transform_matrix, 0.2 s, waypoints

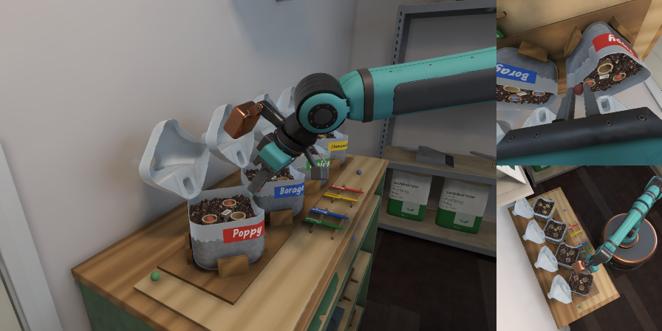R 569 404 165, 54 18 -82, -32 95 -1, 17. Camera 124 787 436, 73 -59 -36, -64 -77 -2
matrix: -0.775 -0.322 0.544 0.569 -0.268 0.947 0.178 0.404 -0.572 -0.008 -0.820 0.165; gripper: 0.017

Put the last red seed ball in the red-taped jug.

matrix: -0.775 -0.325 0.542 0.562 -0.267 0.946 0.184 0.456 -0.573 -0.002 -0.820 0.144; gripper: 0.015
